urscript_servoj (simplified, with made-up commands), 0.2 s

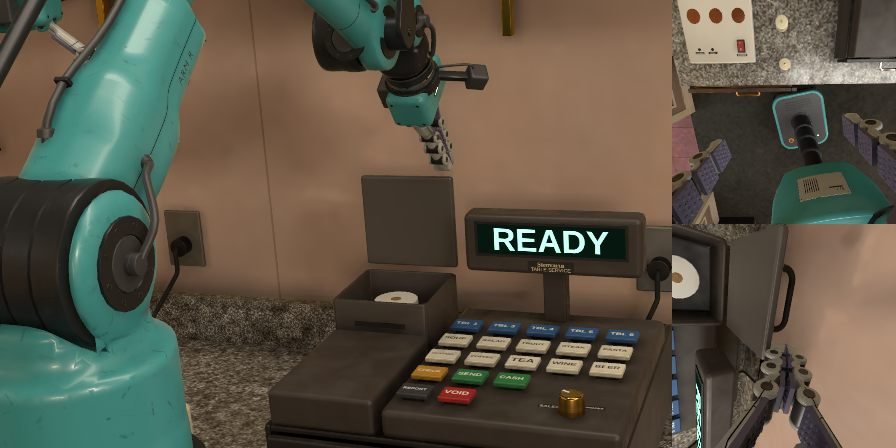R joints 12 51 116 0 52 -88, 840 -347 362, 60 -12 -79, 76 -20 61, 0. L joints -15 9 105 0 90 15, 492 59 496, 0 0 -100, 0 -100 0, 116. Torso joints 440. Camera -637 -530 701, 94 21 -27, 20 -98 -8
right: servoj([0.2057, 0.8851, 2.0292, 0.0008, 0.9067, -1.5312])
right: rq_move(255)
left: servoj([-0.2540, 0.1612, 1.8280, -0.0007, 1.5693, 0.2536])
left: rq_move(0)
set_torso([0.440])

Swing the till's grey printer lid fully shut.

right: servoj([0.2095, 0.9946, 2.0316, 0.0034, 0.8747, -1.5800])
left: servoj([-0.2544, 0.1591, 1.8275, -0.0009, 1.5694, 0.2539])
